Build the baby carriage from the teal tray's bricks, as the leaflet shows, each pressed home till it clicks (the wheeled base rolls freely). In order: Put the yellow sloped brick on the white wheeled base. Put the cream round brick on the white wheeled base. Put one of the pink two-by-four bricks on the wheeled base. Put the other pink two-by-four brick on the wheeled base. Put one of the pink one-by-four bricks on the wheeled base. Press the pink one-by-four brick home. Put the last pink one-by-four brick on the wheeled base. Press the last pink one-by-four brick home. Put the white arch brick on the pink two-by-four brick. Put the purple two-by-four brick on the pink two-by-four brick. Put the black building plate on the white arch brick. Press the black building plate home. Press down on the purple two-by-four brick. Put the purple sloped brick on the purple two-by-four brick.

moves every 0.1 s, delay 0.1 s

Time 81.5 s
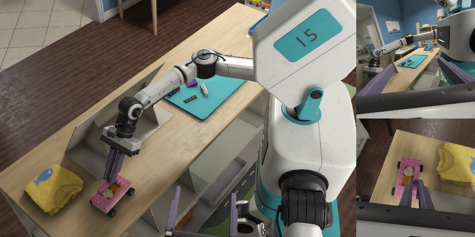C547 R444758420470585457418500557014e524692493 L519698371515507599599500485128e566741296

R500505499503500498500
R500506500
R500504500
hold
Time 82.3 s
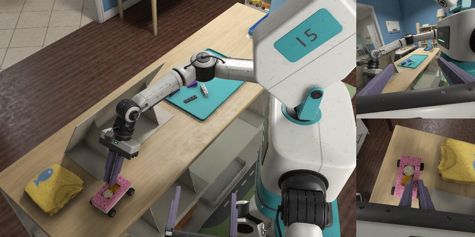C547 R444760419472587459418500557014e524692491 L519698371515507599599500485128e566741296

hold
hold
hold
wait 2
R500495500
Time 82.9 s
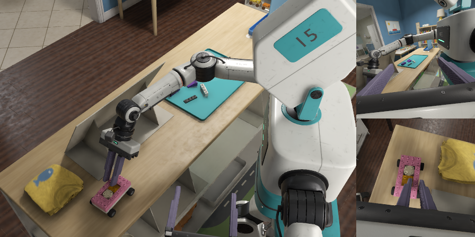C547 R444760419472587459418500557020e524692490 L519698371515507599599500485128e566741296

R500492500
R500491500
R498492499
R491495496
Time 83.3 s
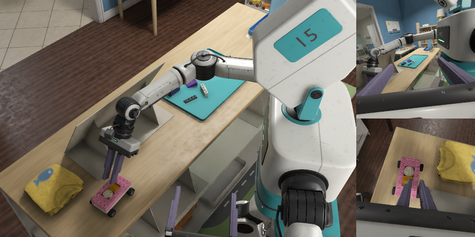C547 R444757419472587459418500557020e524690490 L519697372515507599599500485128e566741296

R485500493
R484503492
R487504494
R493506497
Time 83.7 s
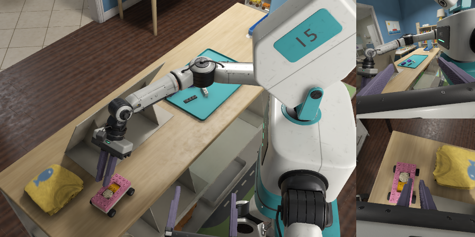C547 R438757417472587459418501557020e522692481 L519698371515507599599500485128e566741296

R498508499
R501508501501501500500
R502510502
R502513502502500499500
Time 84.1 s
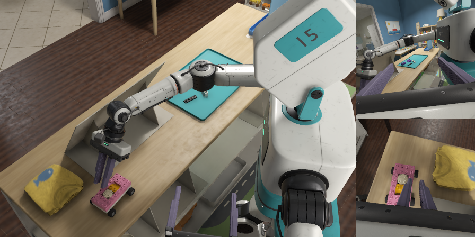C547 R437759416471587459418500557020e522693480 L519697371515507599599500485128e566741296

R502514501
R502514501
hold
hold
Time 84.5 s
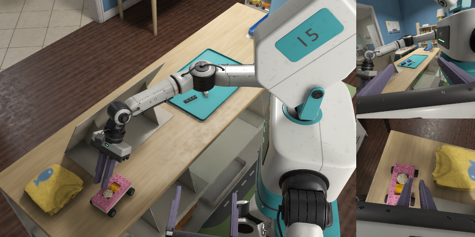C547 R437759416471586459418500557020e522693480 L520697371515507599599500485128e566741296

hold
hold
R501507501501500499500
R501500501
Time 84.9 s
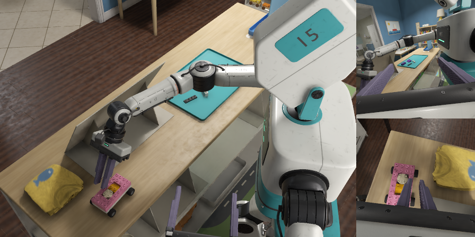C547 R437759416471586458418500557020e522694480 L520698371515507599599500485128e566741296

R503491503501500500500
R508482507501501501500
R520480519501502500500
R533484530501503499500
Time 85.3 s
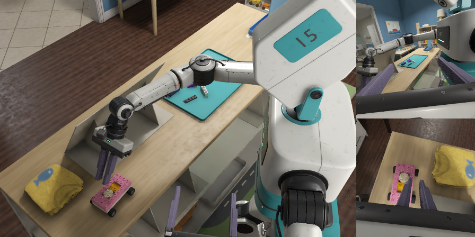C547 R442753420471587460419499558020e523689489 L519697371515507599599500485128e566741296

R542491538500505499500
R546496541500506499540e527483559
R547499543501506498540e531484553
R547500543501506498540e534487548
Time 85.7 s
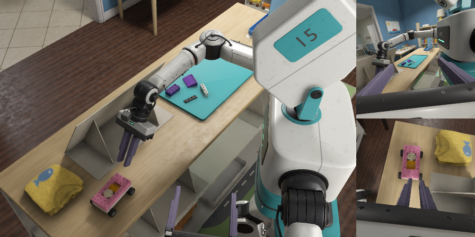C547 R461750437468587463424499565020e535681515 L519697371515507599599500485128e566741296

R546501544501507498540
R545501545501508497540
R544501546502508497530
R543501547502508497500
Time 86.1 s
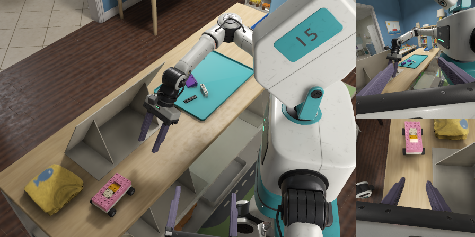C547 R480751456465588469432499574069e553679533 L519698371515507599599500485128e566741296

R542501548501509498500
R541501549501509498500
R540501550501509497500
R538501552502509497500
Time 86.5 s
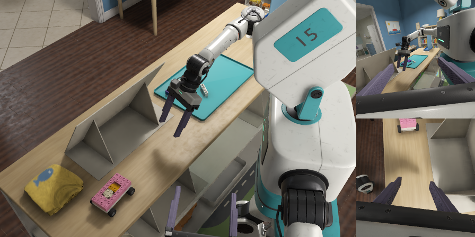C547 R498751477463589475443500582080e577681545 L519697371515507599599500485128e566741296

R536501554502509497500
R534501555501509498500
R532501556501508498500
R530501557501508497500
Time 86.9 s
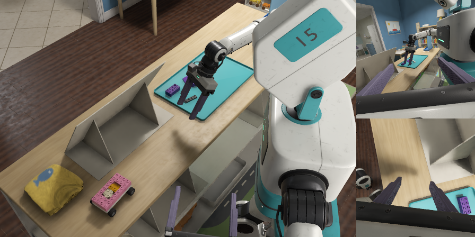C547 R513751500462591481454500589080e605687548 L519697371515507599599500485128e566741296

R527501558502508497500e548514492
R525502559502508498500e542515490
R522504560501507498500e534513490
R520507560501506498500e525509491
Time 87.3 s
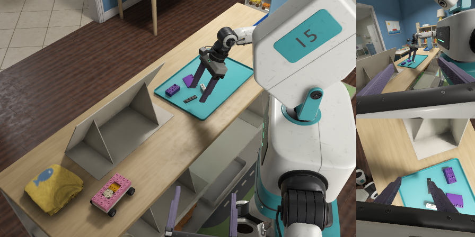C547 R525751526463592486465500594080e624693544 L519697371515507599599500485128e566741296

R516516554501505498500e516504494
R512524546501505499500e509502496
R507525530501504499500e505502498
R503521514
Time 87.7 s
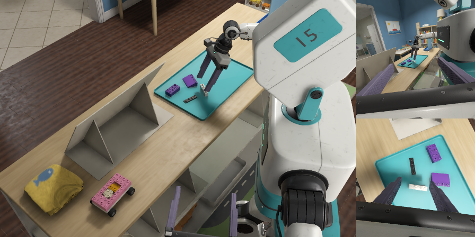C547 R530760545464593488471501596080e629695542 L519697372515507599599500485128e566741296

R500513505
R500505501
hold
hold
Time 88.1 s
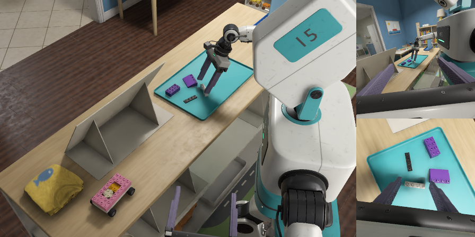C547 R530764546464593489471500596080e629694542 L519697371515507599599500485128e566741296

R500505500
R500509500
R500510500
R500509500
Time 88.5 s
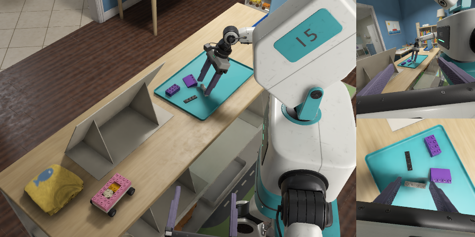C547 R530767546464593489471500596080e628694543 L519697372515507599599500485128e566741296

R501506500
R500502500
hold
R500500500500501500460
R500500500500501500460
